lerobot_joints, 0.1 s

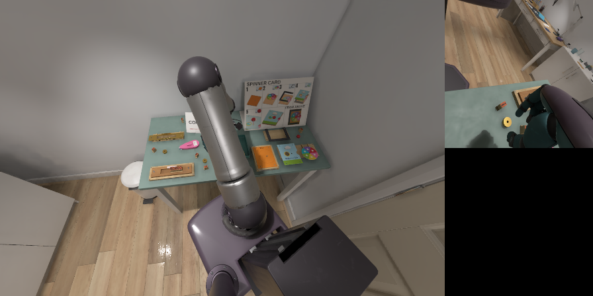R joints 4 45 -29 102 -133 -78 15, 416 -83 116, 2 3 -100, -28 96 3, 15, tips 15 26 125, 15 68 125, 6 43 74, -10 40 66, -22 39 60. Torso joints 721. Base. Head -32 56. Camera 3 115 794, 47 -30 -83, -53 -85 0
{"j1.pos": 4.0, "j2.pos": 45.1, "j3.pos": -29.1, "j4.pos": 101.6, "j5.pos": -132.6, "j6.pos": -77.6, "j7.pos": 14.8, "grip.pos": 16, "thumb_x.pos": 14.6, "thumb_y.pos": 25.7, "thumb_z.pos": 124.5, "index_x.pos": 15.4, "index_y.pos": 68.3, "index_z.pos": 125.2, "middle_x.pos": 6.3, "middle_y.pos": 43.1, "middle_z.pos": 74.0, "ring_x.pos": -10.2, "ring_y.pos": 40.2, "ring_z.pos": 65.8, "little_x.pos": -21.7, "little_y.pos": 39.0, "little_z.pos": 59.5, "t1.pos": 720.7, "forward.pos": 0.0, "left.pos": 0.0, "turn_left.pos": 0.0, "pan.pos": -32.2, "tilt.pos": 55.9}

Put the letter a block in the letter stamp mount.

{"j1.pos": 14.5, "j2.pos": 46.3, "j3.pos": -33.5, "j4.pos": 100.9, "j5.pos": -128.1, "j6.pos": -79.2, "j7.pos": 15.7, "grip.pos": 16, "thumb_x.pos": 14.8, "thumb_y.pos": 25.8, "thumb_z.pos": 124.6, "index_x.pos": 15.3, "index_y.pos": 68.0, "index_z.pos": 125.2, "middle_x.pos": 6.2, "middle_y.pos": 43.3, "middle_z.pos": 73.4, "ring_x.pos": -10.2, "ring_y.pos": 40.1, "ring_z.pos": 65.8, "little_x.pos": -21.4, "little_y.pos": 39.1, "little_z.pos": 59.5, "t1.pos": 720.7, "forward.pos": 0.0, "left.pos": 0.0, "turn_left.pos": 0.0, "pan.pos": -32.2, "tilt.pos": 55.9}
